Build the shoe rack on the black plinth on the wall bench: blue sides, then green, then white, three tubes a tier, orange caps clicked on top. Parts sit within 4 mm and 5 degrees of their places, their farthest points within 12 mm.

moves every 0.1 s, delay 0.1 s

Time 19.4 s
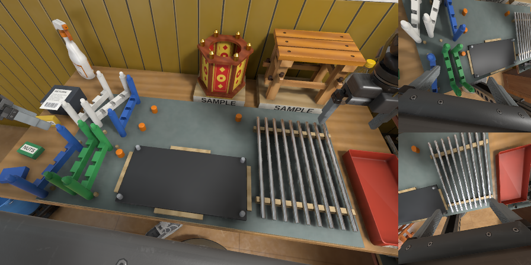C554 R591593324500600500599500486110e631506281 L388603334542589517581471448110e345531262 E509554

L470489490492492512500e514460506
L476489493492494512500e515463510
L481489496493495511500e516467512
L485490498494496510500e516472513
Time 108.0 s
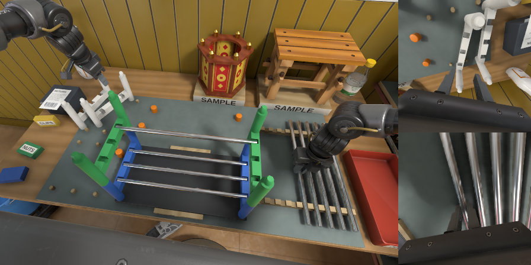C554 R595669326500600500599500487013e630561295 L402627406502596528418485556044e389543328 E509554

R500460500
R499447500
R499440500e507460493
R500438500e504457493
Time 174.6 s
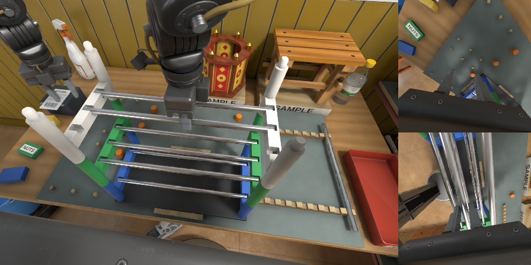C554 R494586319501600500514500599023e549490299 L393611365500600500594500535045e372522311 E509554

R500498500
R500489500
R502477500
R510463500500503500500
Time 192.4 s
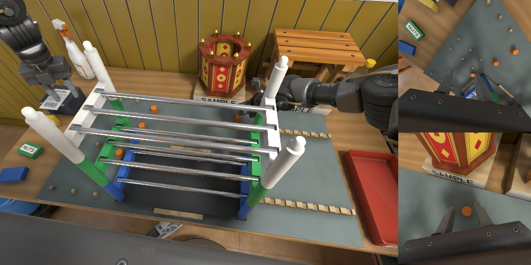C554 R546658394477580556592500538045e594563317 L393611365500600500594500535045e372522311 E509554

R501525501
R500523500
R500518499
R500510499
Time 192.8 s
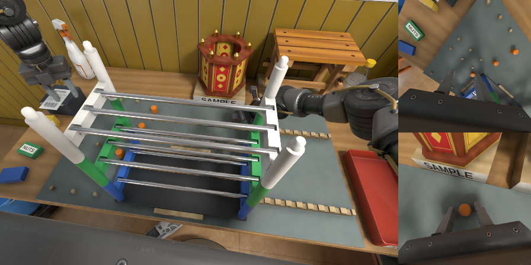C554 R546667394477580555593500537045e591571316 L393611365500600500594500535045e372522311 E509554

hold
hold
R500500500500500500460
R500500500500500500460
R500500500500500500460
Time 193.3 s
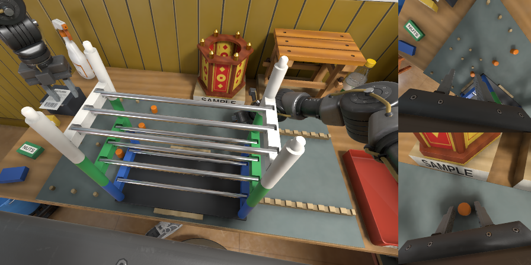C554 R546669394477580556593500537045e590574316 L393611365500600500594500535045e372522311 E509554

R500499500500500500469
hold
hold
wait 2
R500490500
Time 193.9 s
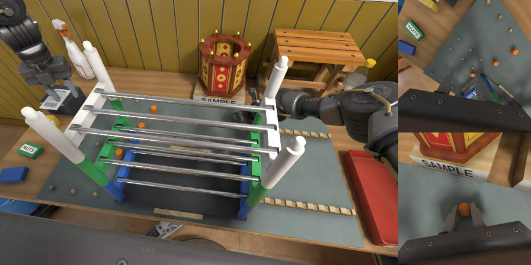C554 R546669394477580556593500537026e590573316 L393611365500600500594500535045e372522311 E509554

R500478500
R501461500
R501448499
R501439500
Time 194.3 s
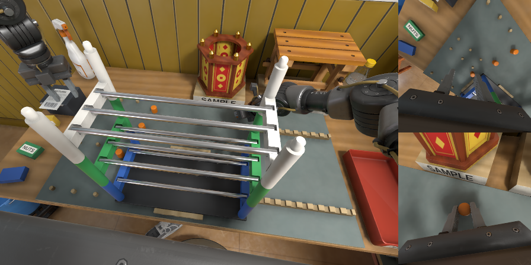C554 R546660394477580556593500537026e593567316 L393611365500600500594500535045e372522311 E509554

R500437500
R500437500
R500438500
R499437500
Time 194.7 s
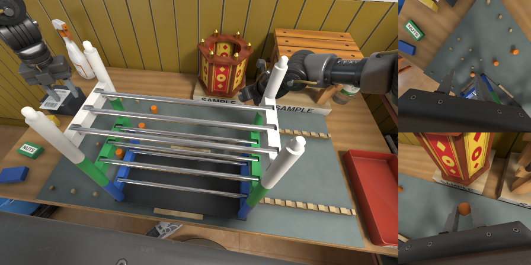C554 R546635394477580556593500537026e599549316 L393611365500600500594500535045e372522311 E509554

R500437500e504457493
R500437500500500500500e501456492
R500439500
R500438500
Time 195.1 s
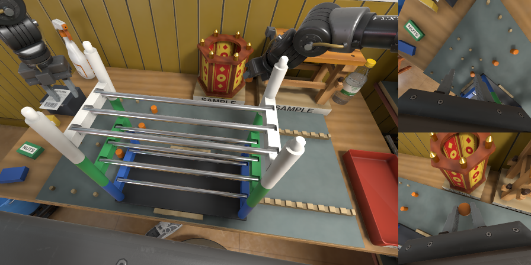C554 R546608394477580556593500537026e601530313 L393611365500600500594500535045e372522311 E509554

R500439500
R500438498500499499500
R499439493499497498500
R498442483497493497500
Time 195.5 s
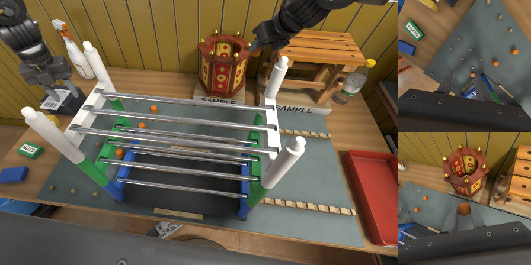C554 R546582394477580556593500538026e601515308 L393611365500600500594500535045e372522311 E509554

R497447472496488495500e498461479
R496456459495481493500e502462476
R495466449493476492500
R495475441492472492500
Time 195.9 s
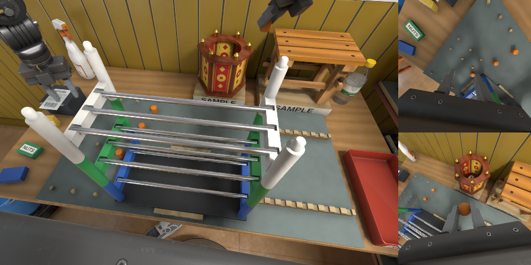C554 R544559383474584548585496553026e600499300 L393611365500600500594500535045e373522311 E509554

R495482438492470494500
R494484436493468495500
R494485435493468497500
R494484435494468499500
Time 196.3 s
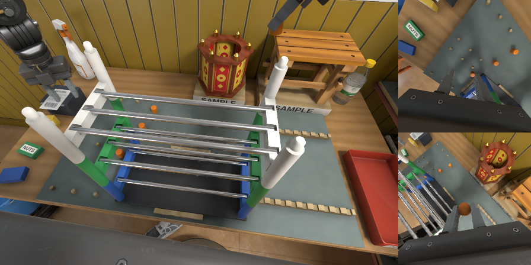C554 R542550358467590527555495583026e606490289 L393611365500600500594500535045e372522311 E509554

R494483434494467500500e515488476
R494484435495467502500e515491477
R494483435495467504500e517495479
R494483436496468507500e520501481
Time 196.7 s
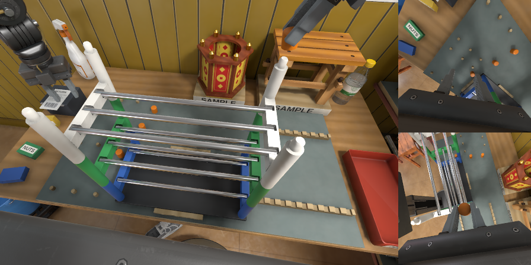C554 R539543331460592503512501599026e612485279 L393611365500600500594500535045e372522311 E509554

R494483436496469509500
R495488436497469510500
R495495438498470511500
R496512449498476511500
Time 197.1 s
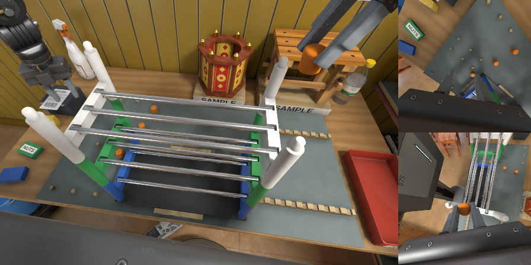C554 R537536304454587480467504594026e621487272 L393611365500600500594500535045e372522311 E509554

R497528463498482509500
R498532480498490506500
R499527492e506514507
R499515498499499501500e502505502
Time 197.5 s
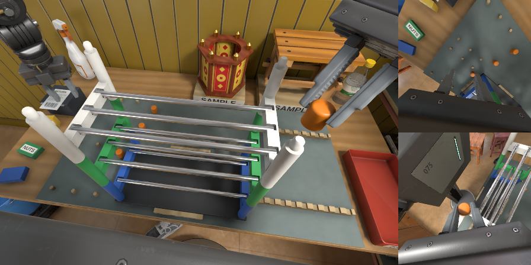C554 R535545287451581466443500582026e629497274 L393611365500600500594500535045e372522311 E509554

R499506499e500501501
hold
hold
R501506500
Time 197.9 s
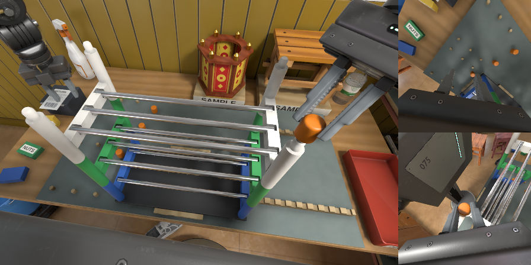C554 R535548287451580465442500582026e630498275 L393611365500600500594500535045e372522311 E509554

R501511501
R500515500501500500500
R500515500
R500515499
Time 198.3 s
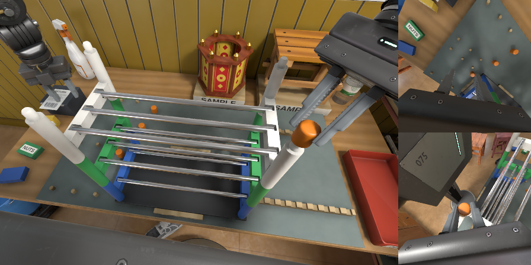C554 R535552287451580465442500582026e630500276 L393611365500600500594500535045e372522311 E509554

R500514499
R500513499
R500513499
hold
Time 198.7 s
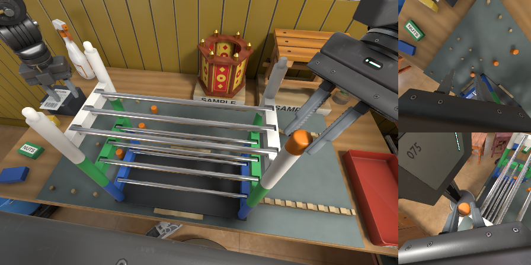C554 R535557287450580466442499582026e631502278 L393611365500600500594500535045e372522311 E509554

hold
hold
hold
hold
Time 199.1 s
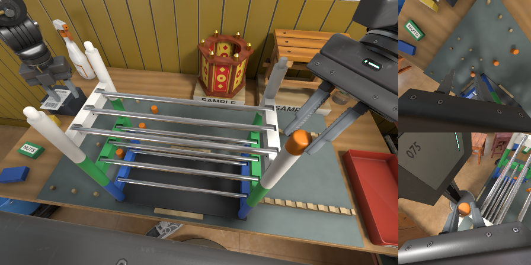C554 R535557287450580466442499582026e631503278 L393611366500600500594500535045e373522312 E509554

hold
R501506500
R501500500
R501498500
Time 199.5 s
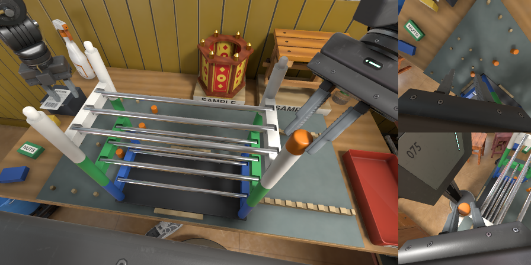C554 R536557287451580466442499582026e631502278 L393611366500600500594500535045e373522311 E509554

hold
R500497499
hold
hold
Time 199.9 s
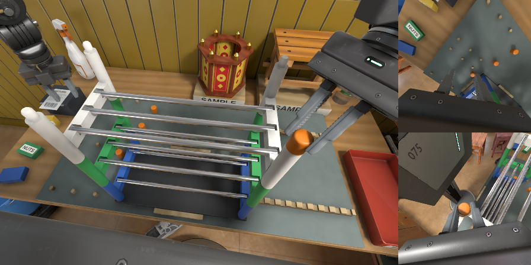C554 R535556287451580466442500582026e631502278 L393611365500600500594500535045e372522311 E509554

hold
hold
R501502500
R501504500500500500518
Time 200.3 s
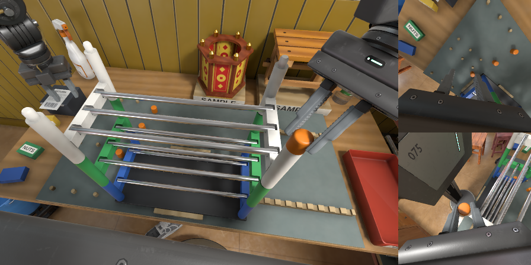C554 R535556287451580466442500582026e630502277 L393611365500600500594500535045e372522311 E509554

hold
hold
hold
R500501500
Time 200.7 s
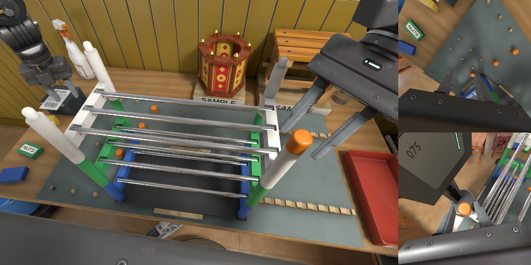C554 R536557287451580466442500582044e631503278 L393611365500600500594500535045e372522311 E509554

hold
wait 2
R500498499 L501501499500499500500
R500490499 L505507497500495497500
R501481500500501500500e499490491 L511515493499489493500e490517496
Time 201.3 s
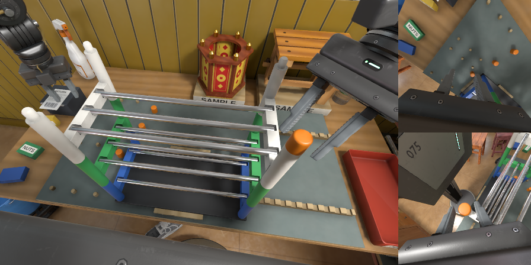C554 R535557287451580466442500582044e630502278 L393611365501600500593499537045e372522311 E509554

R509476502499503497500 L518527486496480488500e485529494
R519477504499507493500 L525538482494473484500e481538491
R536488508499513487500 L529543480492469482500e480542488
R552500511499518482500 L531544479489467481500e484541488
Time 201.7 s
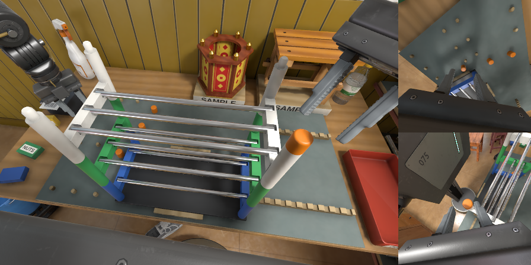C554 R541548288454583468448504586044e631497272 L402624360519598497576487564045e367533309 E509554

R562506513499522480500 L532545478486467481500
R564506514501523480500 L532543478485469482500
R564506514502524480500 L530543479483471482500
R559505512502523481500e495483477 L527540482484475484500
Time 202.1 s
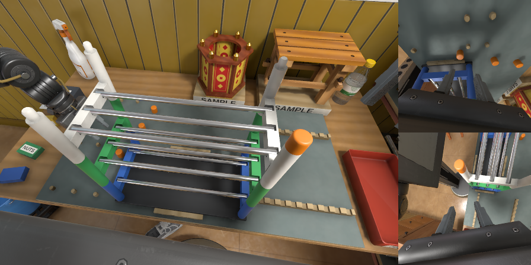C554 R566549294470593480480514597044e633491260 L415642351546588493535489593045e361549305 E509554

R547504510502519485500e493483479 L518534487488482489500
R532503507502512489500e494488486 L508524494494491494500
R518502504502506494500 L503513498
R507501502501502497500
